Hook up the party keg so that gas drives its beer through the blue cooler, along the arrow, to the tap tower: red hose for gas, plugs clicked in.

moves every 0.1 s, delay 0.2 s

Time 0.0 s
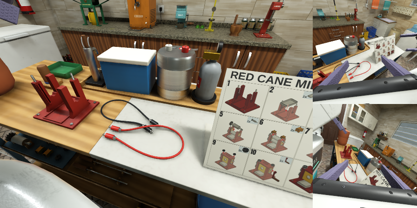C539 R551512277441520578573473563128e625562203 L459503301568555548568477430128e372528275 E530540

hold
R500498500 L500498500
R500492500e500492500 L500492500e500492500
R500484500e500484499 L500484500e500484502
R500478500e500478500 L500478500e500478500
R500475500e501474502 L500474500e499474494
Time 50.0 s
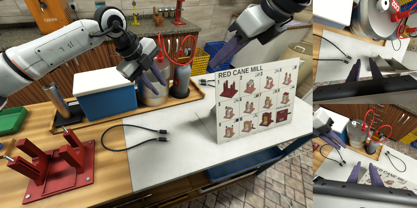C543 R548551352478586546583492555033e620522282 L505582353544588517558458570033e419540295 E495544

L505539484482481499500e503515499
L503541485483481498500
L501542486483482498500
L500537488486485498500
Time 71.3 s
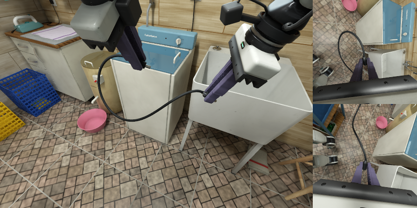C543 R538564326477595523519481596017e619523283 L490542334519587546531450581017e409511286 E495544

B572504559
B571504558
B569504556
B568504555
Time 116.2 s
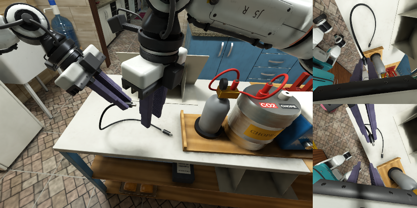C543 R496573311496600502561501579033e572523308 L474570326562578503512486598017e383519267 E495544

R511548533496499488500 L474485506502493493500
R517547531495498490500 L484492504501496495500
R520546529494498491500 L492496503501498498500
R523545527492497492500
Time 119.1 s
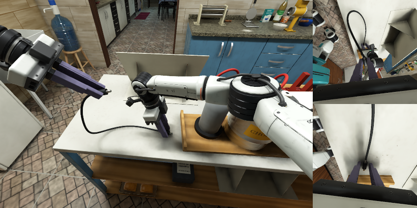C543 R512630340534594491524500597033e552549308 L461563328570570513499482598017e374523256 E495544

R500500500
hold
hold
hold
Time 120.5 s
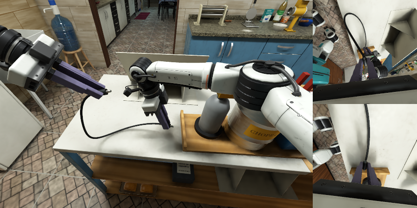C543 R512616340534594492524500597016e554542309 L461563328570570513499482598017e374523256 E495544

hold
hold
hold
hold
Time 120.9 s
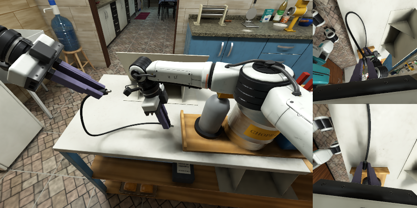C543 R512616340534594492524500597016e554542309 L461563328570570513499482598017e374523256 E495544

hold
hold
hold
hold
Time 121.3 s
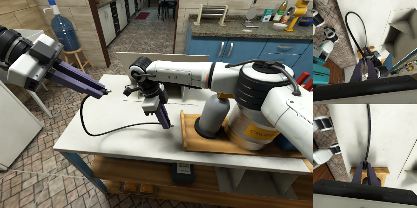C543 R512616340534594492524500597016e554542309 L461563328570570513499482598017e374523256 E495544

hold
hold
R500499500501500500500 L500499500501500500500
R499497502502498500500 L500498500502500501500
R498494504504494499500 L499495499504501505500
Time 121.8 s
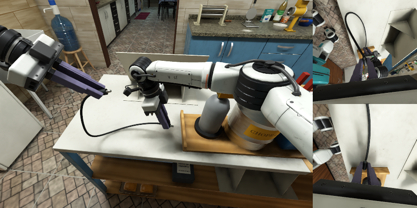C543 R512616340534594492524500597016e554542309 L461563328570570513499482598017e374523256 E495544

R498491506506489499500 L499493499506502508500
R498487508507484499500 L499490499508504511500
R498485509508481498500 L499488500510505514500
R499484509509478498500 L499487501512505516500e508478502
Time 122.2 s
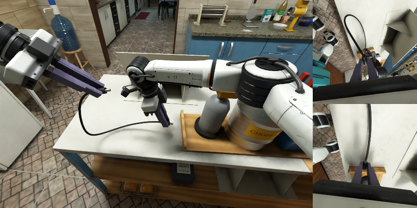C543 R511613342535594503512493599016e556538310 L461560328564575517503475597017e375519256 E495544

R501484507509476497500 L498487501513505517500e509477501
R504484504507475497500 L498488501512506517500e509479502
R507485501505475496500 L497489502512507517500
R509487499503476496500 L497489503511507517500
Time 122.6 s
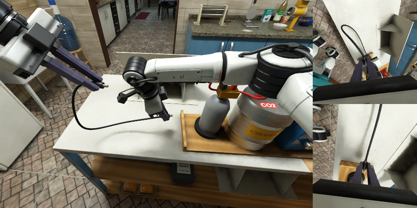C543 R511606345533590528477480595016e562531310 L460554328546584527519461590017e379510257 E495544

R511488497502476496500 L497489503511507517500
R513488494501476495500 L497490504510507517500
R515488492500476495500 L496490504510507517500
R516487489499476495500 L496490504510507517500
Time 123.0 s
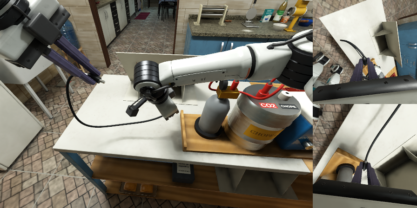C543 R515600344524587543442477578016e574525308 L459550330527588538540454579017e384503258 E495544

R517485487498476494500 L496489504509508517500
R518483484497477493500e530483486 L495488504509508518500
R518481482496477492500 L494487504509508518500
R517477480496477491500 L493485503508508519500
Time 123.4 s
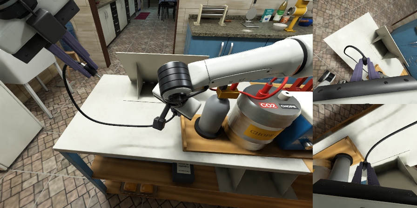C543 R523594339514586549415484551017e588519303 L457545332509587548560457567017e389496259 E495544

R516472479495478491500 L493483502508508520500e515481497
R515466477493478489500 L492479502508508521500
R513460475492478487500 L492475501508508522500
R509456476492480486500 L491474500508507522500
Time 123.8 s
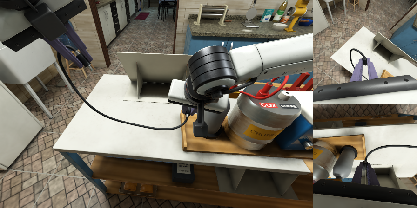C543 R530583330508587548402499519017e600511295 L454538333490580559579470553017e395489258 E495544

R505455478492483486500 L491474499508507520500
R502460482493487488500 L493477499506505516500
R500468487495491491500e490480495 L494482499504504512500
R500481492497495494500 L497489500502502507500
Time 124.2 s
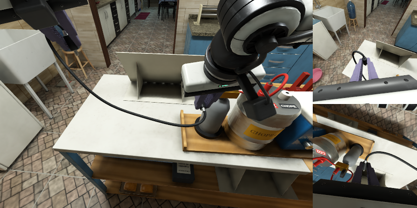C543 R534564320512590541402519489017e600502290 L450526333474567570591492542017e399483256 E495544

R500491496498498497500 L498495500501501503500
R500496499
L500500500
hold
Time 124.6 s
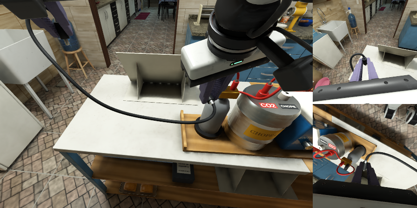C543 R534557317516591538405525481017e598498289 L449522332470562572592500539017e400482255 E495544

hold
hold
hold
R500501500501499500500
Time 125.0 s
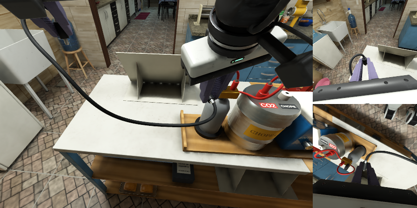C543 R534556317517591538405525481017e598498289 L449522332470562572592499539017e400482255 E495544

hold
R500500500500500500500
hold
hold
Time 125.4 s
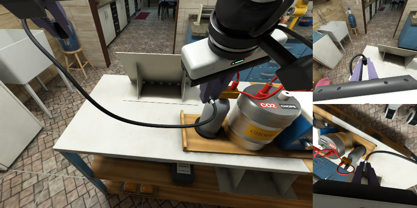C543 R534557317516591539405525481017e598498289 L449522332470562572592499539017e400482255 E495544

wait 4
B500500496
B500500488
B500500478
L501500500500500501500 B500500468
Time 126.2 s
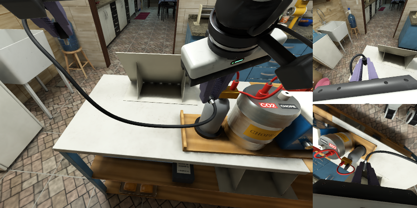C543 R534557317516591538405525481017e598498289 L449522332470562572592499539017e400482256 E495544

R501500500 B500500458
B500500450
B500500442
L501500500 B500500436
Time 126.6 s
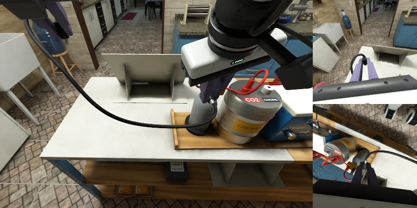C543 R534557317516591538405525481016e600498287 L449523332470562572592500539017e401481257 E495544

R501500500 B500500431
B500500427
L501499500 B500500423
B500500421
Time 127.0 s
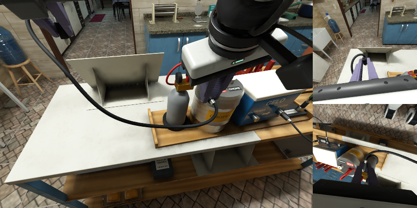C543 R534557317516591538405525481016e600498286 L449523332470562572592500539017e402481258 E495544

B500500421
L500500500 B500500423
B500500425
B500500428
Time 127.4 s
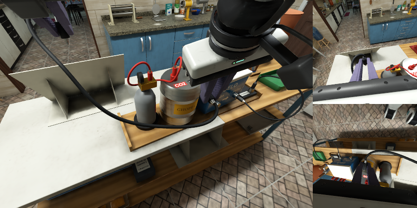C543 R534557317516591538405525481016e600498286 L450522332470562572592500539017e402481258 E495544

B500500433
B500500439
L499500500 B500500446
B500500454
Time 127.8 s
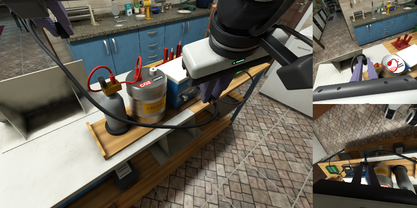C543 R534557317516591538405525481016e600498287 L450522333470562572592500539017e401481258 E495544

B500500463
L499500499 B500500472
R499499500 B500500482
B500500492
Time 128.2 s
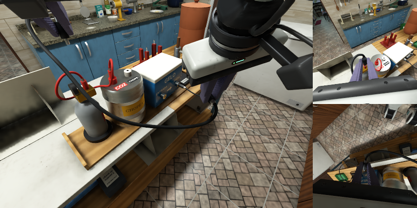C543 R534557317516591538405525481016e599498288 L449522333470562572592500539017e401481256 E495544

R499500500 L499500500
hold
hold
R500500500
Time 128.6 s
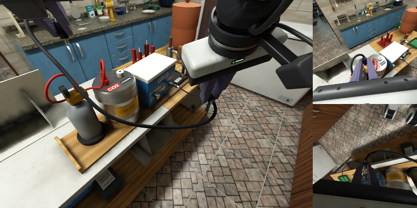C543 R534556317516591538405525481016e598498289 L449522332470562572592500539017e400481255 E495544

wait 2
R501499501 L501500501
R503498502500500501500 L503500502
R508495507500499503500 L507500507502501499500
R512493512499499505500 L512500514503502499500
R516493518499499508500 L519502523504502499500
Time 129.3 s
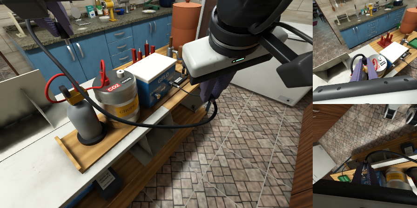C543 R535556318515591538405524480016e601499288 L450522333470562573592500538017e401481256 E495544

R517496523501499511500 L525504532505502500500
R515502525502500512500 L528509539505502501500
R511508526503501512500 L527513542504501502500
R506514527504502512500 L522519543504499502500e535507527
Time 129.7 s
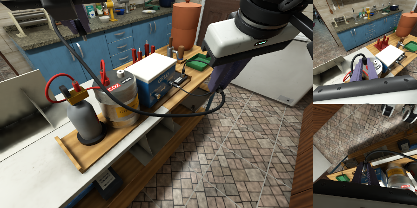C543 R541554326502592538403511479016e613508283 L459524345472558577593497536017e410482265 E495544

R504519527504503512500 L519524541504496502500
R502523527504504511500 L513530536503493502500
R501524527504504511500 L507537530501489502500
R501524526503505510500 L498541521500485502500
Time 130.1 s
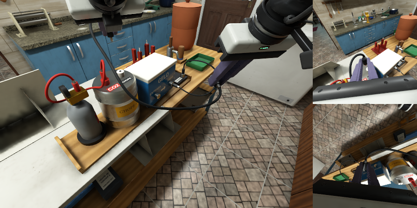C543 R544561338487590543402494483016e620518280 L468533363467553578592498540017e427487278 E495544

R502522524502506508500e505512498 L492542512500483501500
R502517518501505506500e502506499 L490536504500485500500
R501512512501504504500 L490527500500488500500
R501506507 L493516498500493500500
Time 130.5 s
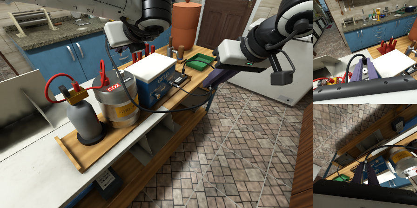C543 R545571349479586547402481490016e623523279 L467551371449552568580500560017e440498287 E495544

R500502503500501501500 L497507498499497499500
L498502499
L499500500500499500500
R500500500
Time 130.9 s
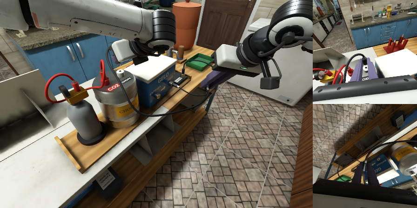C543 R545573352477585548403478493016e623524279 L465557371443553563574500567017e442500289 E495544

hold
hold
hold
L500501500
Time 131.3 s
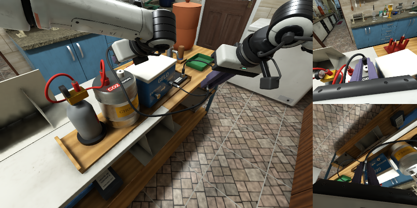C543 R545573352477585548403478493016e623524279 L464557371443553563574500568017e443501289 E495544

L500504500
L500506500
L500506500
L500506500
L499506500
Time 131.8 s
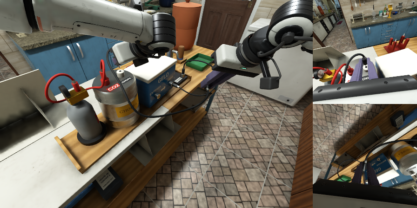C543 R545573352478585548403478493016e623524279 L464559371443553563574500568017e443501290 E495544

L499505500
L500505500
L500505500
L500506500
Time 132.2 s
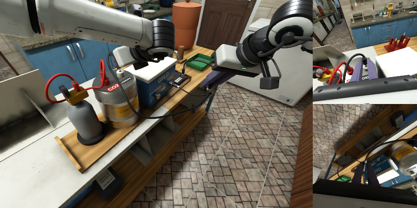C543 R545573352478585548403478493016e623524279 L464562371443553563574500568017e443503290 E495544

L500506500
L500506500
L500506500
L500507500
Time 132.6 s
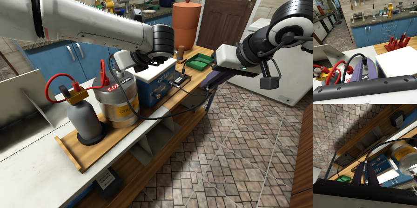C543 R545573352477585548403478493016e623524279 L464564371443553563574500568017e443504291 E495544

L500509500
L500509500
L500510500
L500512500
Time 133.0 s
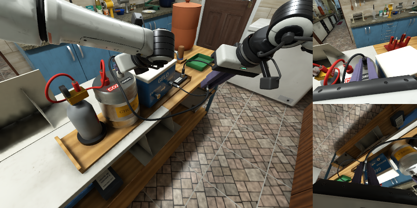C543 R545573352477585548403478493016e623524279 L464565371442552563574499568017e443505291 E495544

R500501501 L500514500
L500516500
L500514500
L500516500
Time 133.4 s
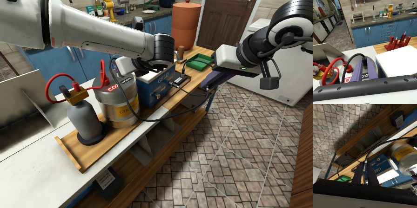C543 R545573352477585548403478493016e623524279 L464566371442551564574499568017e443506292 E495544

hold
L500502502499500500500
hold
hold
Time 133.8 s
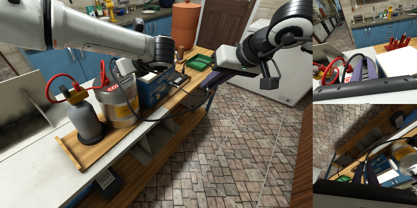C543 R545573352477585548403478493016e623524279 L464566371441550564573499568017e444506292 E495544

hold
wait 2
L499500502
L499499502
L500498501
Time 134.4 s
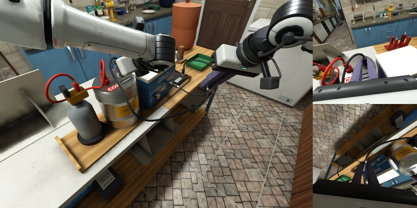C543 R545573352477585548403478493016e623524279 L464566371441550563573500568017e444505292 E495544

L500497501
hold
hold
hold
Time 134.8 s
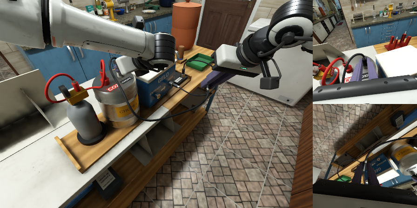C543 R545573352478585548403478493016e623524279 L464566371442551563573500568017e444505291 E495544

L500497501502500500513
hold
hold
hold
hold
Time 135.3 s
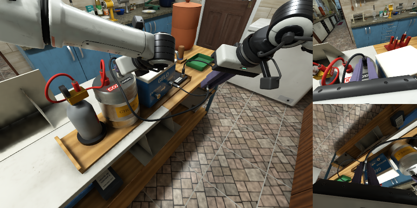C543 R545573352478585548403478493016e623524279 L464566371442551563573499568020e444505291 E495544

hold
L500500500
L501498498
L504496496
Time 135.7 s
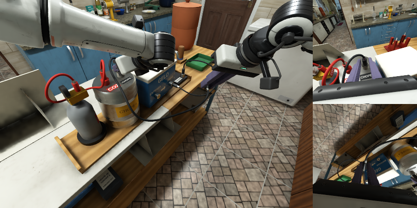C543 R545573352478585548403478493016e623524279 L464565371442550564573499568030e444505291 E495544

L508492491
L513487486
L517483481
R500500500 L519480479499500500503
